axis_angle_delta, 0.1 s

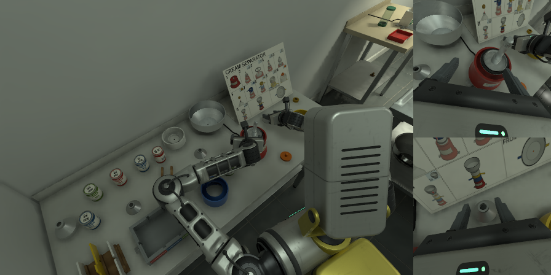R 611 -318 45, 82 -8 -57, -9 -100 0, 56. L 474 -66 154, 68 -43 -59, -54 -84 0, 100. Base. Camera 22 306 873, 58 -24 -78, -45 -89 -6

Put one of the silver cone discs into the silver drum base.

right position: 0.4 -0.1 -0.8; rotation: -0.16 -0.93 -0.33 0.1
left position: 1.9 4.5 -1.2; rotation: 0.00 0.00 1.00 3.5
base: 0.0 0.0 0.0
